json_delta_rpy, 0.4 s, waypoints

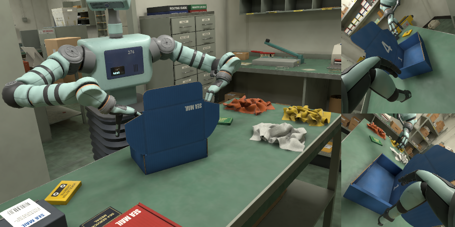R 468 -165 146, -2 16 -99, 32 94 14, 81, tips 13 -10 103, 17 89 104, 3 89 105. L 462 196 147, -1 -16 -99, -36 92 -14, 44, tips 12 -11 104, 18 -67 105, 4 -67 105. Base. Camera 1337 -525 510, -81 49 -32, 53 84 -7

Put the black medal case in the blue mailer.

{"right": {"position": {"x": 6.5, "y": -37.0, "z": -4.2}, "rotation": {"roll": -3.3, "pitch": -1.4, "yaw": -10.5}, "grip": 0.96, "thumb": {"thumb_x": 0.0, "thumb_y": 5.0, "thumb_z": 1.0}, "index": {"index_x": 0.0, "index_y": -5.0, "index_z": 1.0}, "middle": {"middle_x": 0.0, "middle_y": -5.0, "middle_z": 0.0}}, "left": {"position": {"x": -0.3, "y": 0.3, "z": 0.0}, "rotation": {"roll": 0.4, "pitch": -0.2, "yaw": -0.2}, "thumb": {"thumb_x": 0.1, "thumb_y": 0.0, "thumb_z": 0.0}, "index": {"index_x": 0.0, "index_y": -0.1, "index_z": 0.0}, "middle": {"middle_x": 0.0, "middle_y": -0.2, "middle_z": 0.0}}}
